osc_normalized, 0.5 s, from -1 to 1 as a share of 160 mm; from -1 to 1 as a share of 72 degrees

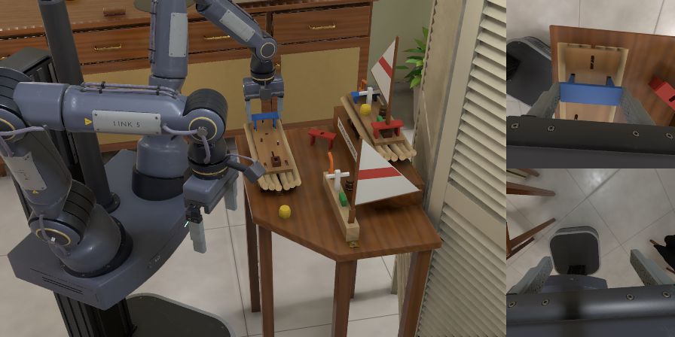R 407 -180 303, 0 0 -100, 0 -100 0, 110. L 207 481 108, 0 0 -100, 84 54 0, 79. Base. Camera 812 -841 990, -36 72 -59, 91 41 -4

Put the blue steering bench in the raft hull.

[0.000, 0.000, 0.000, 0.000, 0.000, 0.000, -1.00, -0.003, 0.001, -0.032, -0.001, 0.001, 0.007, -0.24, 0.000, 0.000, 0.000]
